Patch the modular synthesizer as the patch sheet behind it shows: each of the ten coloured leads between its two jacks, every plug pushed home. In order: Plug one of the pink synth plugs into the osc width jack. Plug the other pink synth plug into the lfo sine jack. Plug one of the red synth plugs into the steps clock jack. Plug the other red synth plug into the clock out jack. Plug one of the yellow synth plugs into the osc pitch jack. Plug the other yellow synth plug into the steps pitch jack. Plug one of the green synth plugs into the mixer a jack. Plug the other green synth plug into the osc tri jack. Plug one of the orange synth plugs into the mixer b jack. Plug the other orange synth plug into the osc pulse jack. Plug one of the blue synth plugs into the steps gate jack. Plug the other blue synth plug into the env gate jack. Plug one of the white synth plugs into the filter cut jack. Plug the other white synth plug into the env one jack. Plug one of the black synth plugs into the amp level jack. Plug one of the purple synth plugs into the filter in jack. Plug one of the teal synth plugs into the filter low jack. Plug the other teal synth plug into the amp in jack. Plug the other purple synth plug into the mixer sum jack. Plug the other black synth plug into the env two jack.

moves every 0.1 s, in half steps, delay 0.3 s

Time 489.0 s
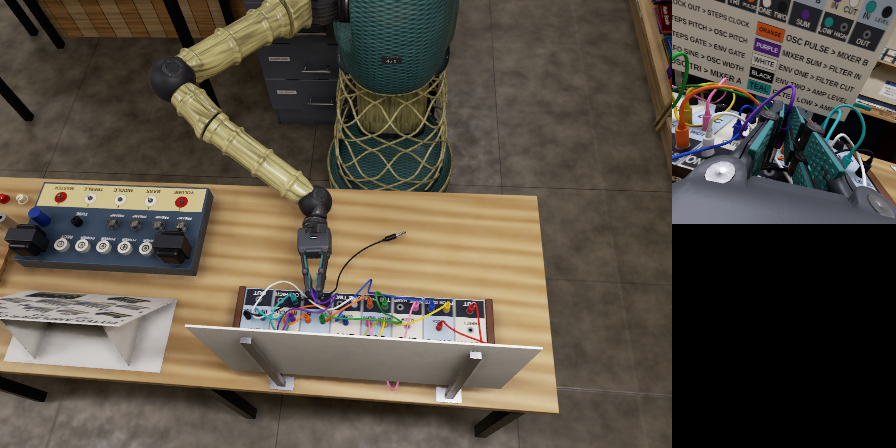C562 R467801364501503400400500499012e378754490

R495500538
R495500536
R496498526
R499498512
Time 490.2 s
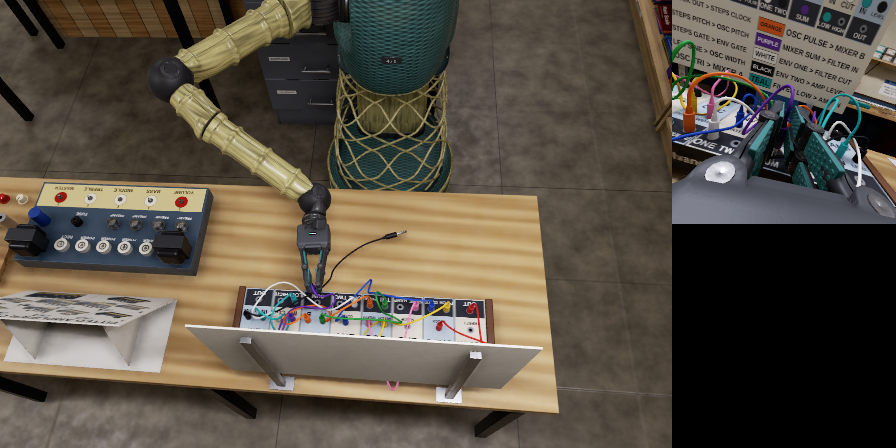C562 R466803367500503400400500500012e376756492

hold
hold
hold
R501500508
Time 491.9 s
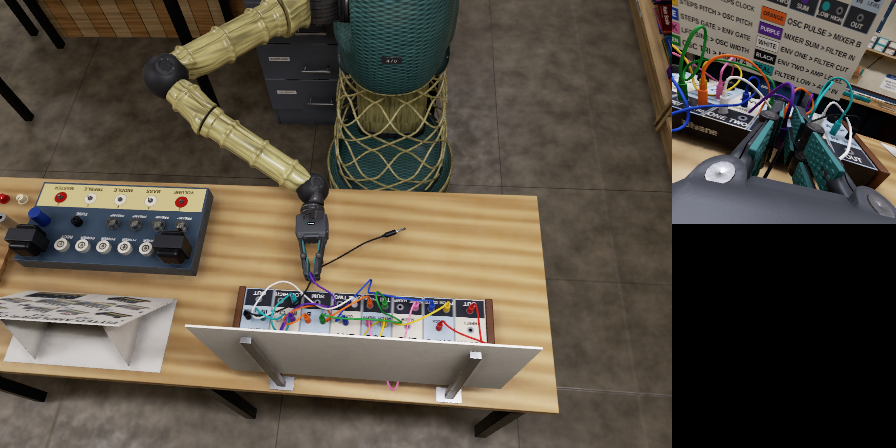C562 R463810379500508400400500500012e371757497

R487498511
R492492505498500500500
R498474504496500500500
R500452504494500498500
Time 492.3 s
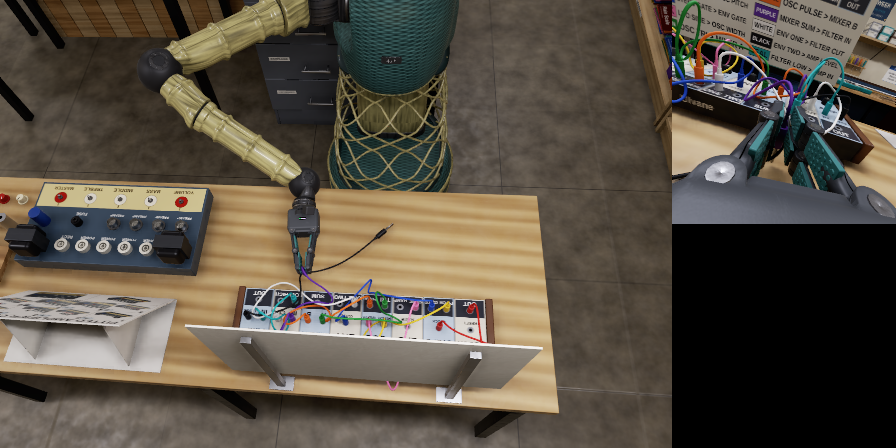C562 R458814385501512401400500499012e366758503

R504434500492500499500
R507426491488500501500
R512436473490500501500
R515454461492500501500
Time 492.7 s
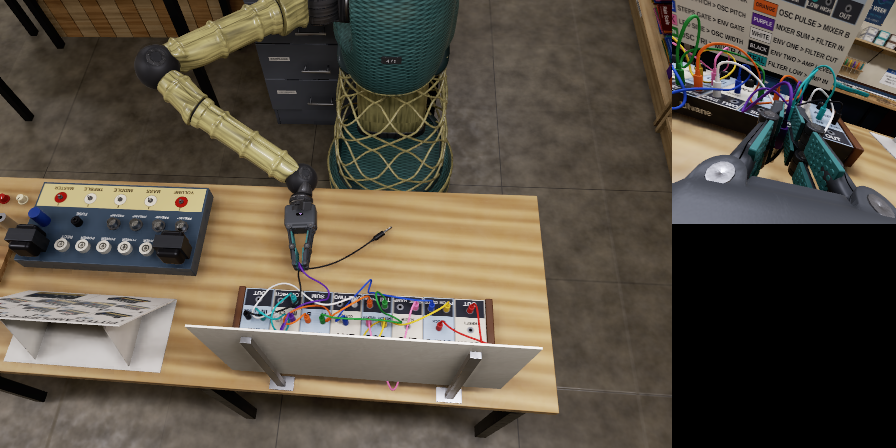C562 R456809386501510400400500499012e364757506

R514476467
R507490481
R503496492
hold
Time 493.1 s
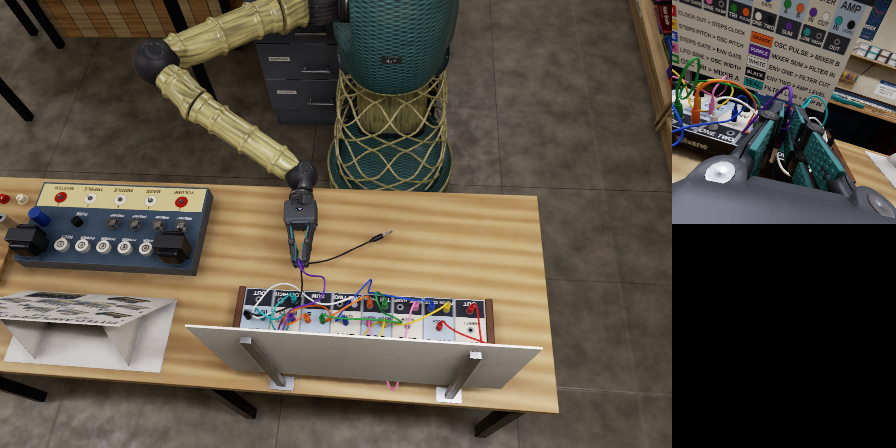C562 R459796381501503400400500499012e366752504

hold
hold
hold
hold
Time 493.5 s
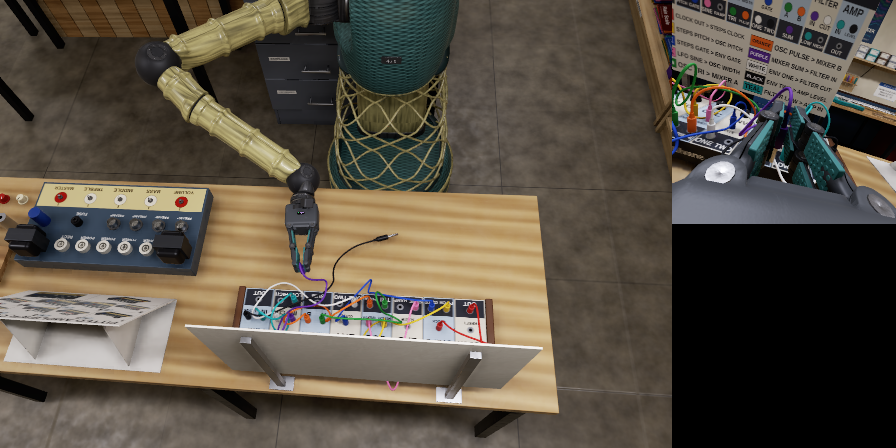C562 R459794378501502400400500499012e368752502

hold
R502500498
R506500494
R511498481
R516496471
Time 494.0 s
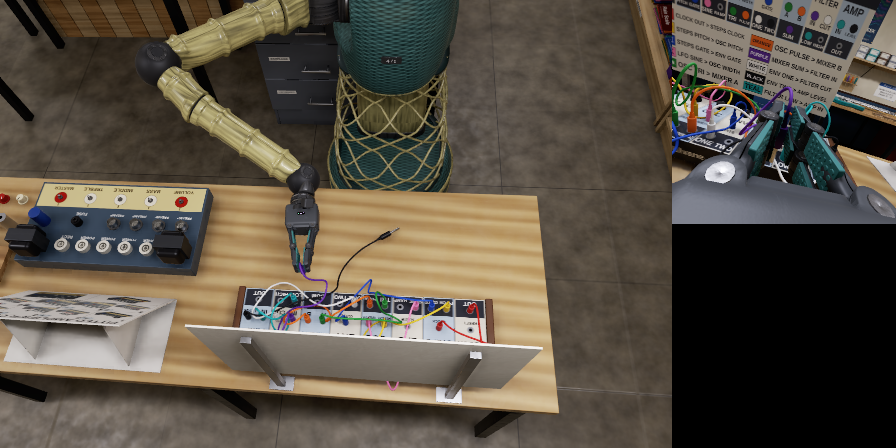C562 R459795378501502400400500499012e368752502

R521498460
R525498454
R523496456
R519496464
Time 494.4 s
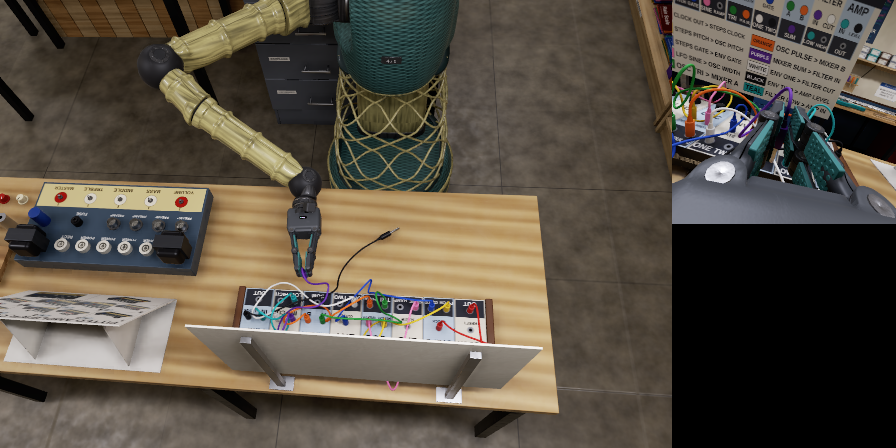C562 R461794374501502400400500499012e370752499

R512496479
R505498490
hold
hold
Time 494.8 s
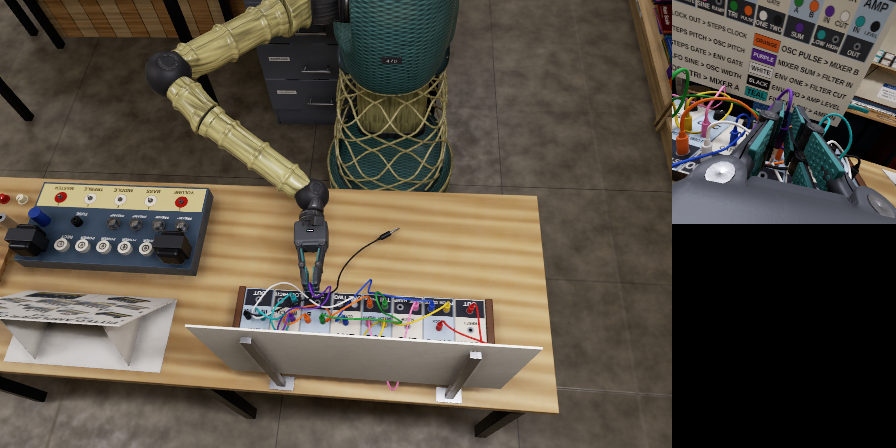C562 R466794365501502400400500499012e377751492

hold
R502500506
R505502512
R505510516
R503522514
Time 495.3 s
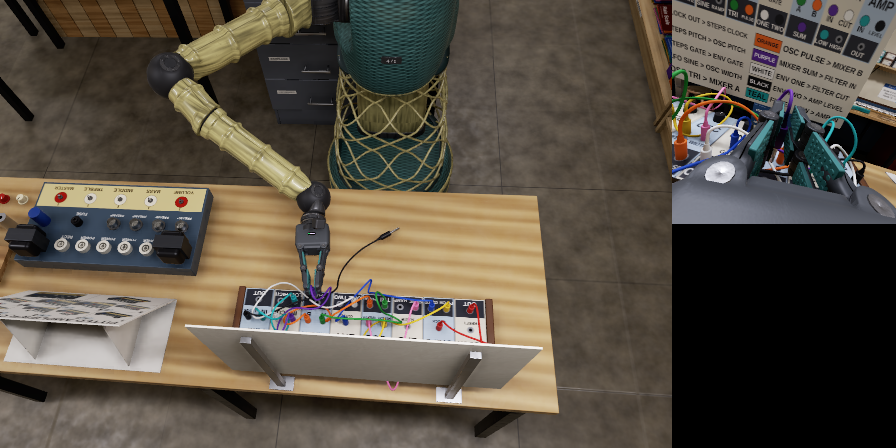C562 R466794363501502400400500499012e377751491

R501536508
R500542502
R502530498
R502516494
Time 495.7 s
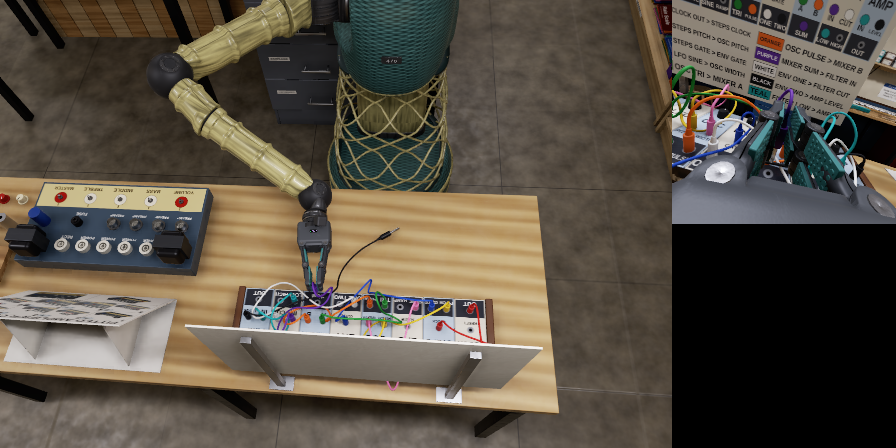C562 R467796366501503400400500499012e377752492

R499504482
R498500470
R499500464e517494485
R499498464
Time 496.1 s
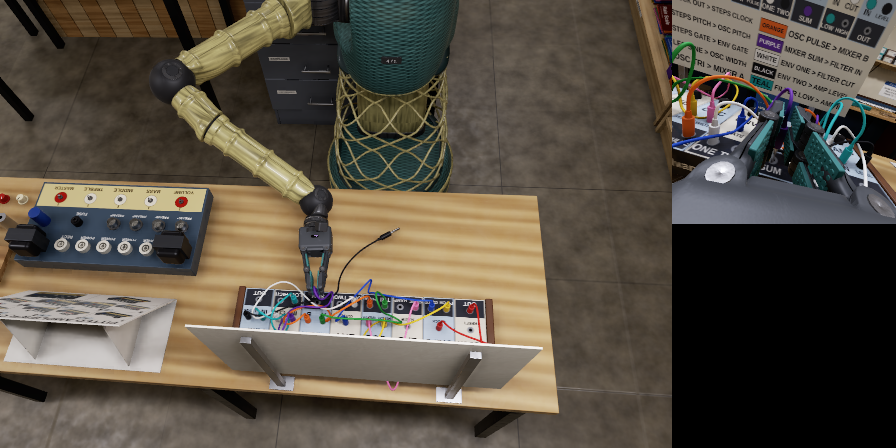C562 R467803366501502400400500499012e377756490

R498498476
hold
R500500502
R503498510
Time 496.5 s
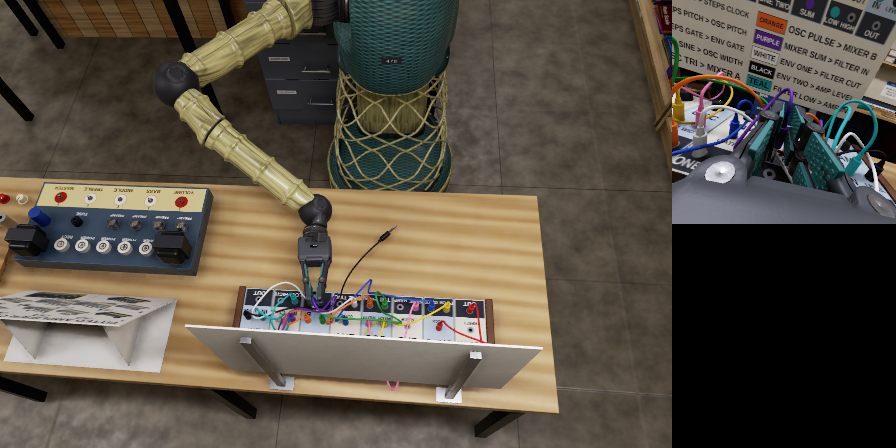C562 R467803359501502400400500499012e381756487

R503498520
R502498528
R502500524
R501500514
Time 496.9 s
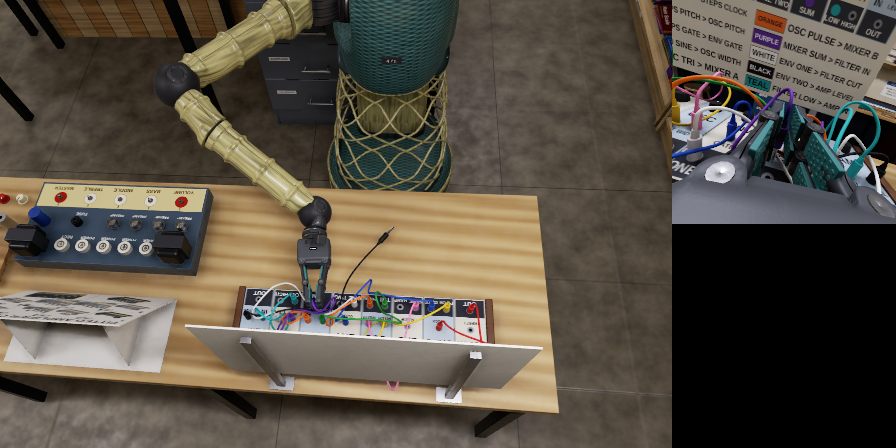C562 R466803358501503400400500499012e381756487

R502500506
hold
hold
hold
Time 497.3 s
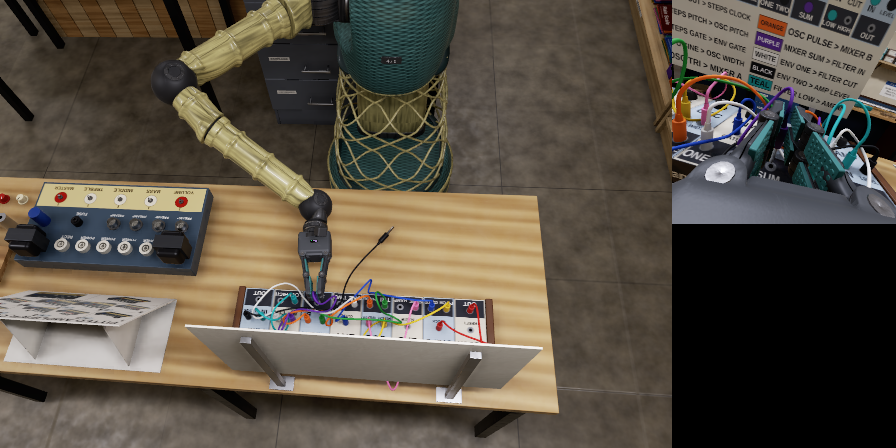C562 R467803363501502400400500499012e379755489

R500500504
R501500508
R501500508
R500500504
hold
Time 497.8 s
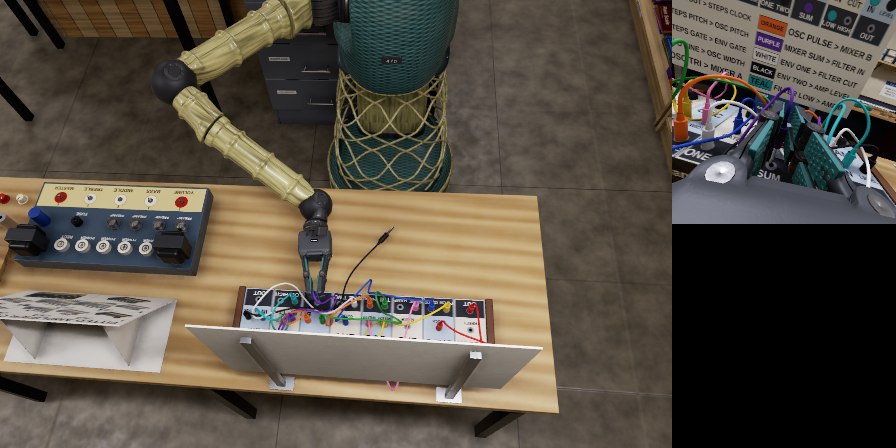C562 R467803364501502400400500499012e379755489

R502502502
R502506502
R502508500
R500510500
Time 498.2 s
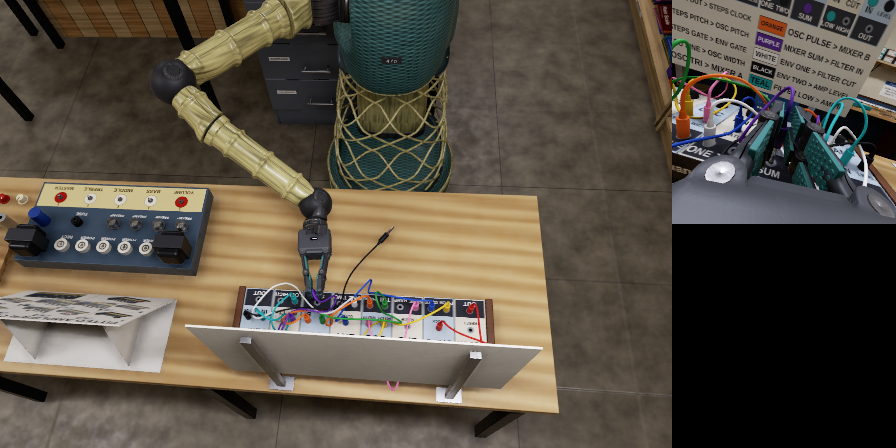C562 R467803365501502400400500499012e378755490

R500514500
R500518500
R500502498500500500500
R500502498502500500500
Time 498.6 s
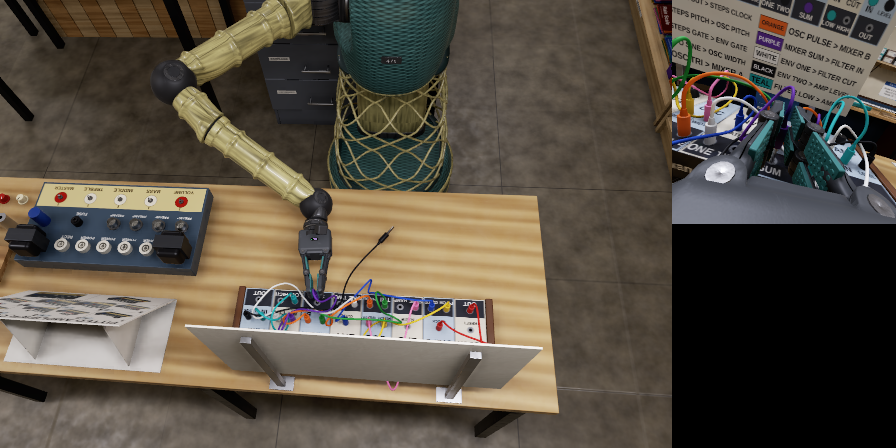C562 R467804365501502400400500499012e378756490

hold
hold
hold
hold
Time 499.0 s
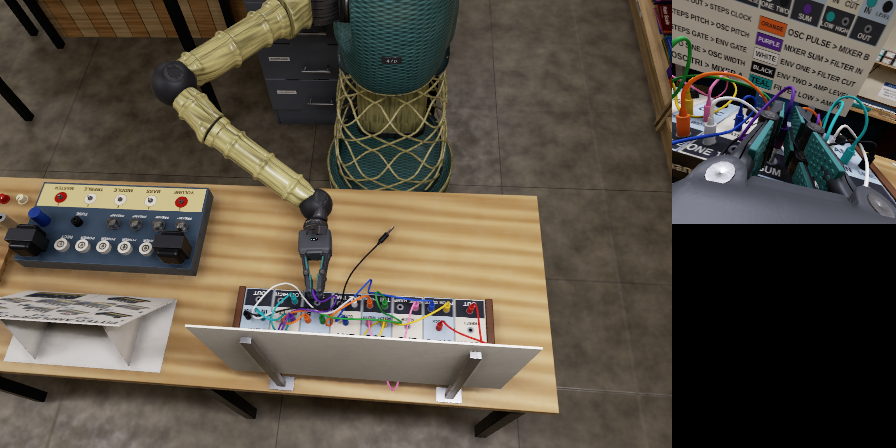C562 R467804365501501400400500499012e378757490

R502496502502500500500
R502494500
R502494502502500500500
hold
R500498500
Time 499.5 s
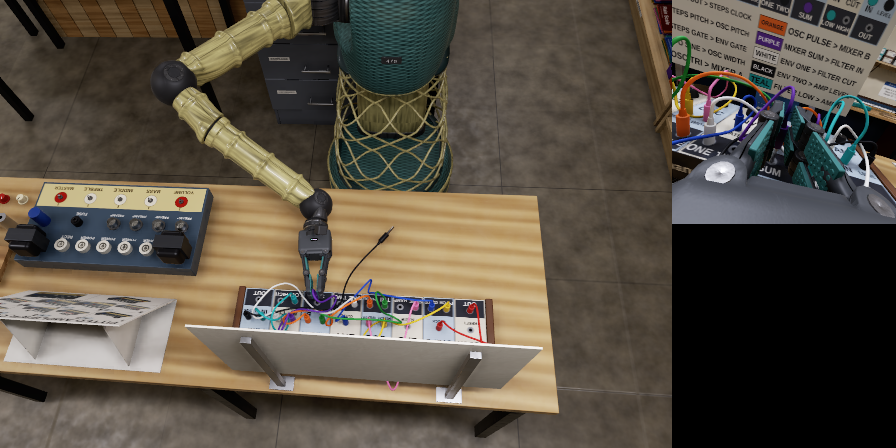C562 R467804365501502400400500499012e378756490

hold
R500500500
R500502500
R502504500
R502506500
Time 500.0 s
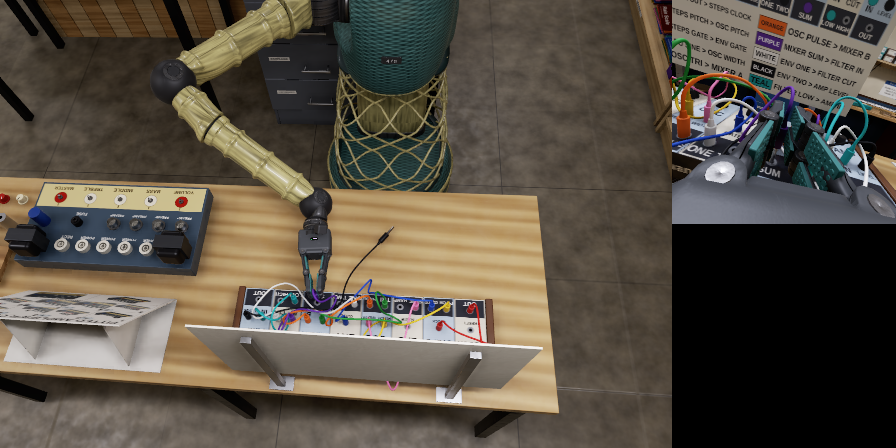C562 R467803365501502400400500499012e378756490

R500506500
R500508500
R500506500
hold
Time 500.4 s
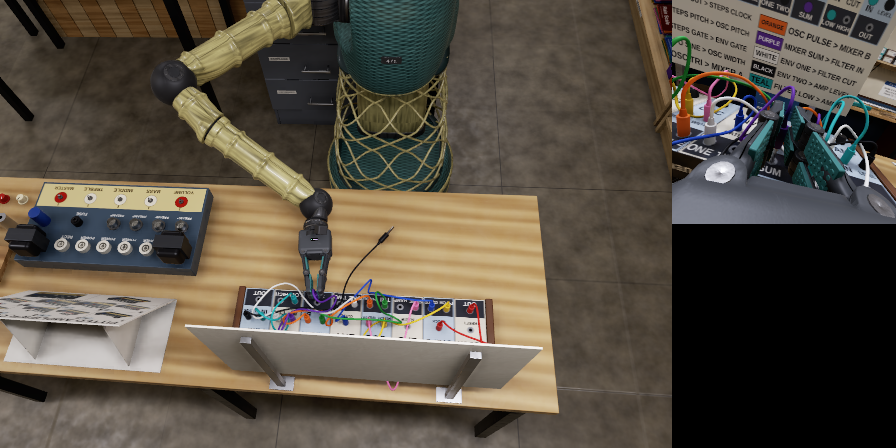C562 R467804365501502400400500499012e378756490

hold
R502508500
R500508500
R500506500
hold
R500506500
hold
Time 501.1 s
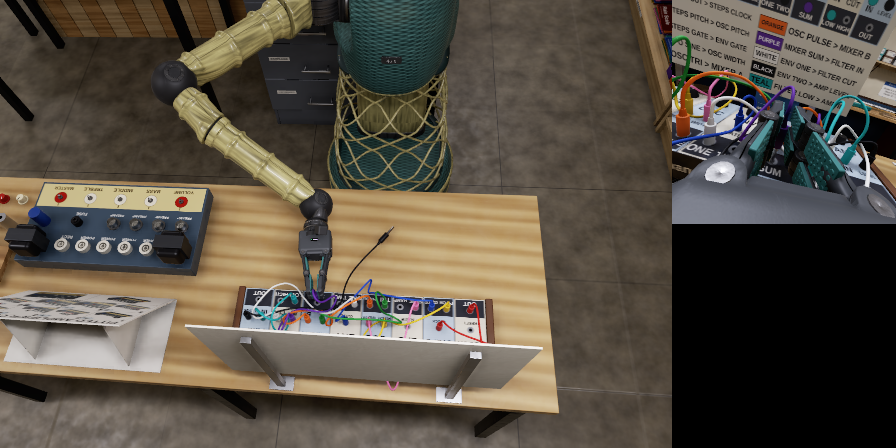C562 R467804364501502400400500499012e378757489

R500506502
R500508502
R500506502502500500500
R502504500500500500500
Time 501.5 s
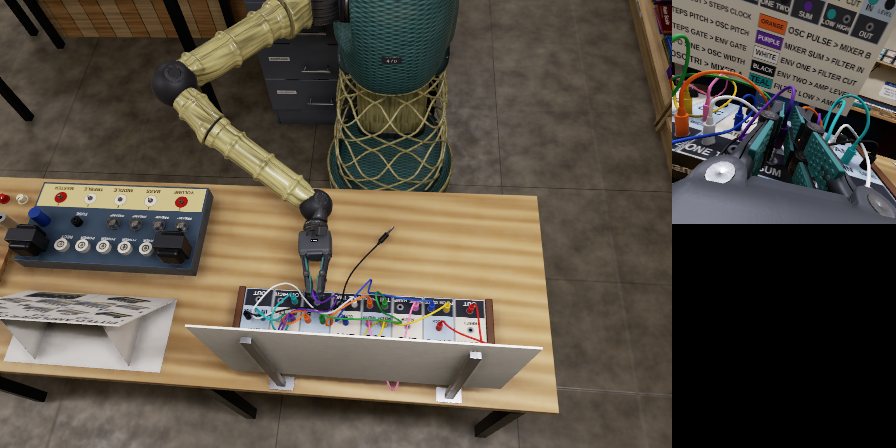C562 R467805364501501400400500499012e378757489

R502506500498500500500
R500510500
R500512500498500500500
R500514500
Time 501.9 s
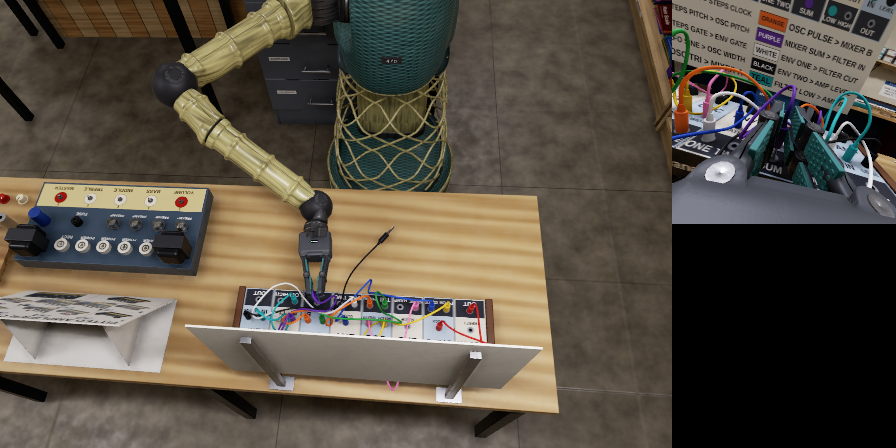C562 R467806364501502400400500499012e378757489

R500514498
R500512498
R500510500
R502512500
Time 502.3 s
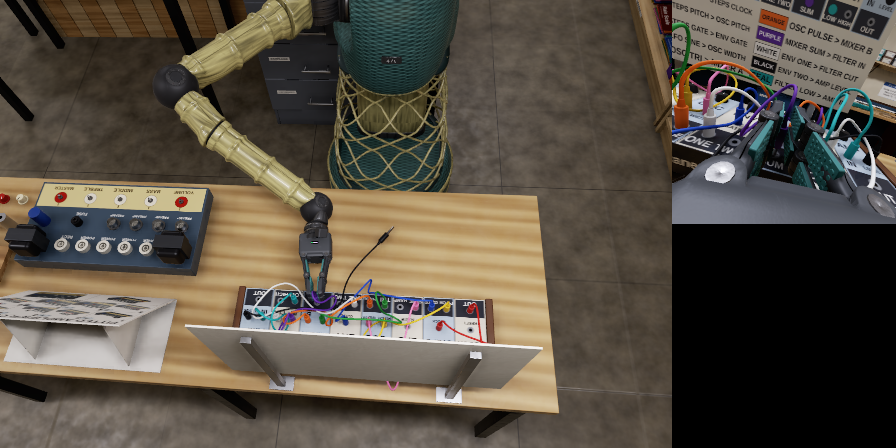C562 R467808364501500400400500499012e379759489

R500514498
R500516498
R500518498
R500518500
